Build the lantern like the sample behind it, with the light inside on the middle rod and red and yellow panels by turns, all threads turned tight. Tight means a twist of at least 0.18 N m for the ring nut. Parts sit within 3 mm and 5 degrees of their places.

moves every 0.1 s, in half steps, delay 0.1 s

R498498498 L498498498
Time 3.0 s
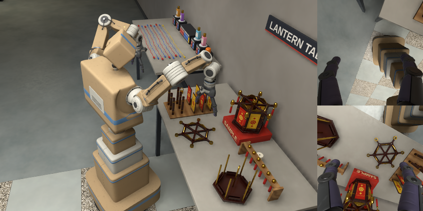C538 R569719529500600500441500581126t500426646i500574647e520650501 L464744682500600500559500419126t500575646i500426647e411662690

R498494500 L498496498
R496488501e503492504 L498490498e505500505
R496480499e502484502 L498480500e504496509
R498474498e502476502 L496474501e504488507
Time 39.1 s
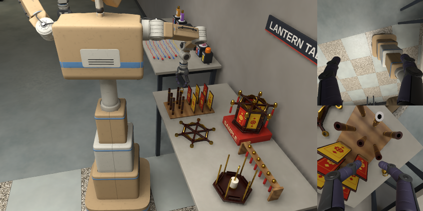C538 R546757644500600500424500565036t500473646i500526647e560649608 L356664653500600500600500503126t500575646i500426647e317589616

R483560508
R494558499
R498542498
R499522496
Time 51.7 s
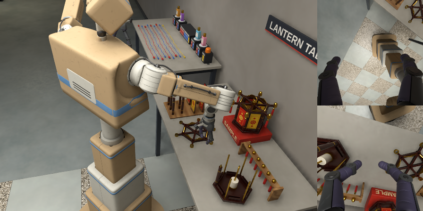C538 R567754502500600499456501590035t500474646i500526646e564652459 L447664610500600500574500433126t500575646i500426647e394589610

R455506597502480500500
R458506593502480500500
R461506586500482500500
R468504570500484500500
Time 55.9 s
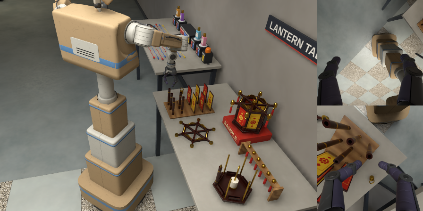C538 R526757644500600500423500563035t500474646i500526646e533657599 L406664697500600500585500448126t500575646i500426647e354589688

hold
hold
hold
hold
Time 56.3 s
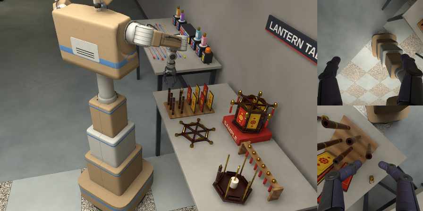C538 R526757644500600500423500563035t500474646i500526646e533657599 L406664698500600500585500448126t500575646i500426647e354589688

hold
R498516490
R497536486500502500500
R498550488
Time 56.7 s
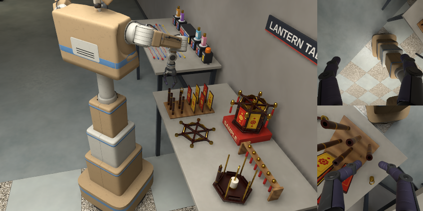C538 R525759643500600500423500564035t500474646i500526646e533658599 L406664698500600500585500448126t500575646i500426647e354589688

R499552494
R499544496
R499534496
R500518498
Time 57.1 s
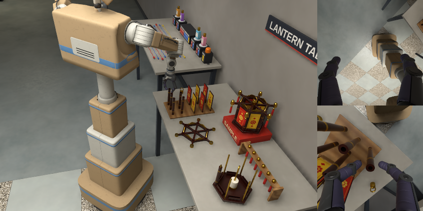C538 R526770642500600499423500564035t500474646i500526646e527664600 L406664698500600500585500448126t500575646i500426647e354589688

hold
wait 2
R499496496
Rt500505500i500495500
R497496496
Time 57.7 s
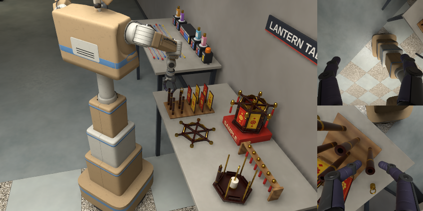C538 R526772642500600500423500564035t500474646i500526646e525666601 L406664698500600500585500448126t500575646i500426647e354589688

Rt500505500
Rt500505500i500495500
R499496496t500505500i500495500
Rt500505500
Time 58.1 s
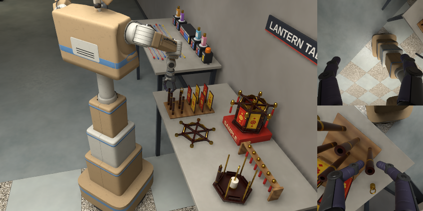C538 R525772642500600500423500564024t500480646i500521646e525666601 L406664698500600500585500448126t500575646i500426647e354589688

Rt500505500i500495500
Rt500505500i500495500
Rt500501500i500499500
Rt500503498i500494497
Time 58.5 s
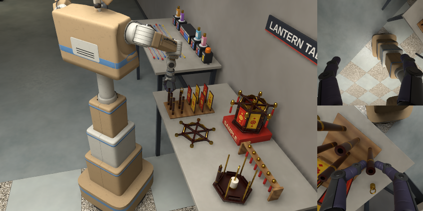C538 R525772642500600500423500564015t500485646i500516647e525666601 L406664698500600500585500448126t500575646i500426647e354589688

Rt500507497i500488495
Rt500511495i500484493
R499494496
R499474496
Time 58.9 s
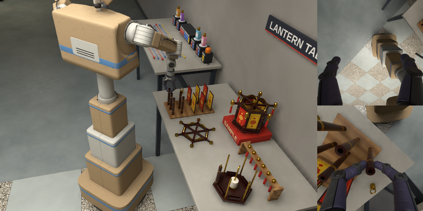C538 R525772642500600500423500564012t500486646i500515646e525666601 L406664698500600500585500448126t500575646i500426647e354589688

R499448496
R499422496
R499402496
R499390496
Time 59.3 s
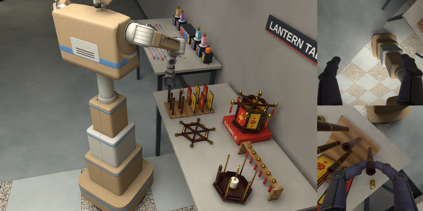C538 R525763642500600500423500564012t500486645i500515646e531661598 L406664698500600500585500448126t500575646i500426647e354589688

R499388496e534438495
R500388498e528428498
R503390493e525418501
R516410470e531414483
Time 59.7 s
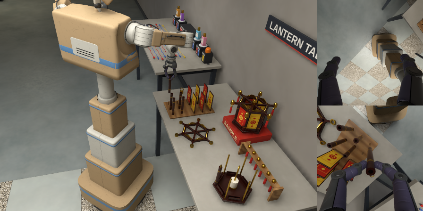C538 R526740642500600501423500564012t500486645i500515646e540648596 L406664698500600500585500448126t500575646i500426647e354589688

R533432444e538428459
R547462421e543460432
R555482409e542482418
R558492404e537492413
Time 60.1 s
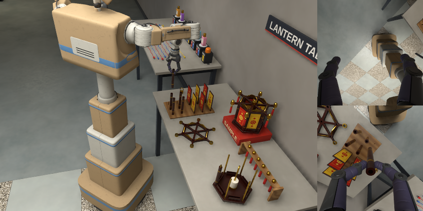C538 R532726633500600501423500564012t500486645i500515646e548634587 L406664698500600500585500448126t500575646i500426647e354589688

R558492404e531492404
R557492409e523492405
R556492407e515494407
R557490409e508492411
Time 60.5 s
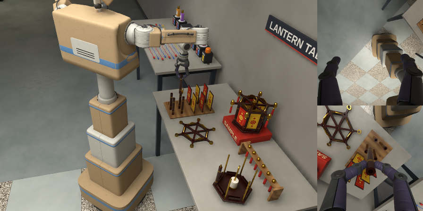C538 R544725613500600500423499564012t500486645i500515646e555632566 L406664698500600500585500448126t500575646i500426647e354589688

R558492404
R558492404500498500500
R558492404
R556490407
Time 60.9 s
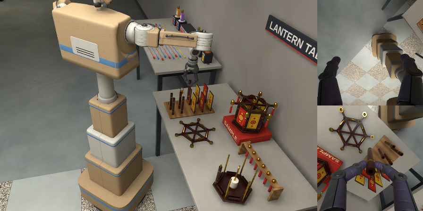C538 R556724594499600500423499564012t500486645i500515646e555631545 L406664698500600500585500448126t500575646i500426647e354589688

R557490409
R557490409
R555490409
R553492409
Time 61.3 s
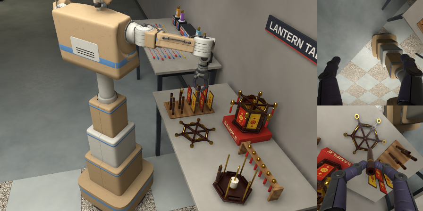C538 R568722574499600501423499563012t500486645i500515646e552630529 L407664697500600500585500448126t500575646i500426647e354589688

R550492416e482506461
R541492432
R528492449
R513494475
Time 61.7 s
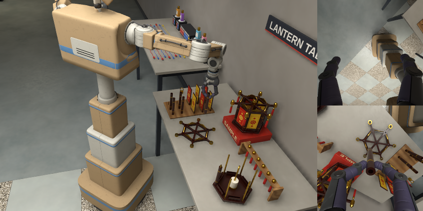C538 R579721557499600501423499563012t500486645i500515646e547631520 L406664697500600500585500448126t500575646i500426647e354589688

R502496491
hold
hold
hold
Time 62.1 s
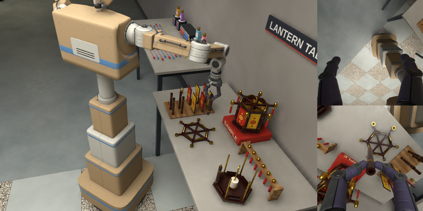C538 R581721554499600500423499563012t500486645i500515646e547630519 L407664698500600500585500448126t500575646i500426647e354589688

hold
hold
R494496501
hold
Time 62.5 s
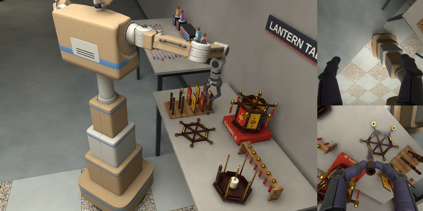C538 R581721554499600500423499563012t500486645i500515646e547630519 L407664697500600500585500448126t500575646i500426647e354589688

hold
hold
B500498499
B500493495
B499485490
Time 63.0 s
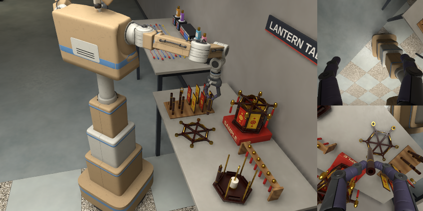C538 R581721554499600500423499563012t500486645i500515646e547630519 L407664698500600500585500448126t500575646i500426647e354589688

B498476484
B498467479
B498459474
B497453469
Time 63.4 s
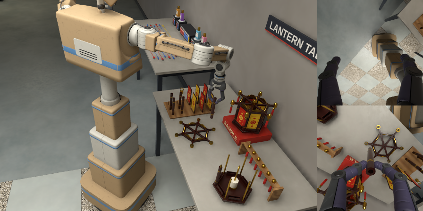C538 R586720542500600500425500567012t500486645i500515646e552630508 L418664693500600500583500444126t500575646i500426647e366589685

L500498498 B496447465
B495443462
B495441461
B495440460
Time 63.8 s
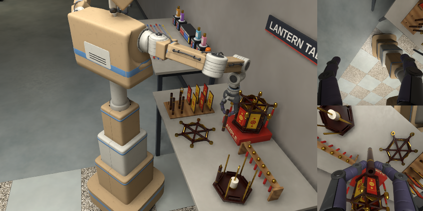C538 R599721513499600500432499574012t500486645i500515646e561630483 L446664680500600500577500437126t500575646i500426647e393589677

B495439460
B495440461
B496442462
B496446464
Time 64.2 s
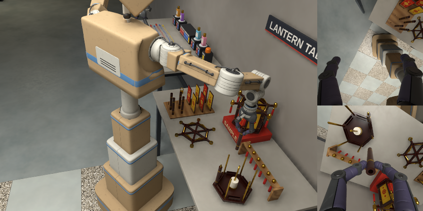C538 R610721478499600501441499581012t500486645i500515646e568630452 L477664661499600500570500428126t500575646i500426647e424589665

B496451468
B497458472
B498467478
B498473482
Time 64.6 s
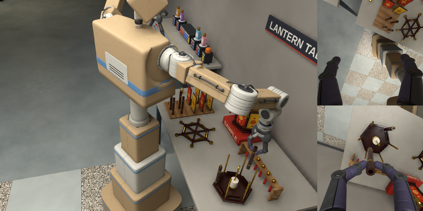C538 R615721448499600501449499586012t500486645i500515646e571630427 L501664642499600500562500422126t500575646i500426647e447589652

B499481488
B499491494
hold
hold
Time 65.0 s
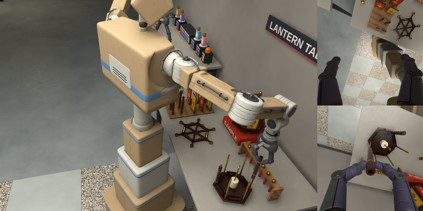C538 R617721436499600501452499588012t500486645i500515646e572630416 L510664635499600500559500420126t500575646i500426647e457589646

hold
hold
hold
R495512495
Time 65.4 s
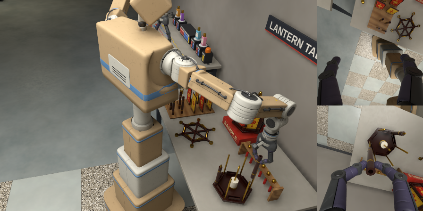C538 R616721437499600500452499588012t500486645i500515646e572630416 L509664636500600500560500420126t500575646i500426647e457589646

R489522496
R487516499
R492504500
hold
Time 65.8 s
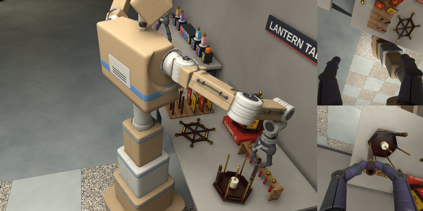C538 R615724436499600500452499588012t500486645i500515646e571631416 L509664635500600500559500420126t500575646i500426647e457589646

L496498501
R498498500
R498506500
R496514501500502500500
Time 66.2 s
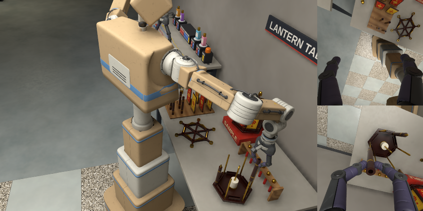C538 R615725436499600501452499588012t500486645i500515646e571631416 L509664635500600500559500420126t500575646i500426647e457589646

R496516501
R496514501
R496508501
hold
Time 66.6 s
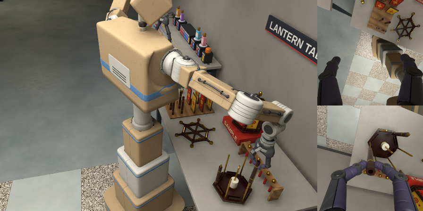C538 R615728436499600501453499588012t500486645i500515646e573631417 L509664635500600500559500420126t500575646i500426647e457589646

hold
hold
R496516501
R496538501
